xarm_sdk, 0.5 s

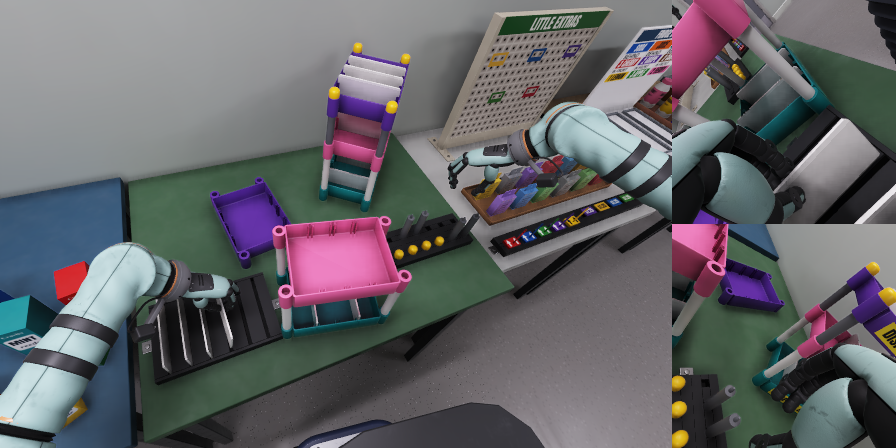R 540 -239 988, 0 0 -100, 64 76 0, 31, tips 13 17 105, 18 61 105, 3 61 105. L 433 274 835, 0 0 -100, -16 99 0, 0, tips 15 -36 101, 19 -48 104, 3 -48 101. Base. Camera 154 175 1437, 58 -22 -79, -22 -97 11
right.set_servo_cartesian([539.7, -239.2, 988.2, -179.9, 0.1, 139.9])
right.set_gripper_position(326)
right.move_thumb(13.1, 17.4, 104.6)
right.move_index(18.0, 61.1, 105.4)
right.move_middle(3.1, 60.8, 104.9)
left.set_servo_cartesian([433.2, 274.2, 834.6, -179.9, 0.2, -170.5])
left.set_gripper_position(0)
left.move_thumb(14.6, -36.1, 100.8)
left.move_index(18.9, -47.8, 104.0)
left.move_middle(3.5, -47.6, 101.3)
base.move(0.0, 0.0, 0.0)

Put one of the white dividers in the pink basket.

right.set_servo_cartesian([539.5, -239.3, 988.2, -179.9, 0.1, 139.9])
right.set_gripper_position(321)
right.move_thumb(12.9, 17.6, 104.6)
right.move_index(18.1, 61.4, 105.5)
right.move_middle(3.2, 60.7, 105.0)
left.set_servo_cartesian([433.9, 253.1, 948.0, -178.0, -0.4, -173.6])
left.move_thumb(15.9, -45.1, 96.9)
left.move_index(18.0, -42.7, 102.2)
left.move_middle(3.7, -44.0, 99.7)
base.move(-0.1, 0.0, 0.0)
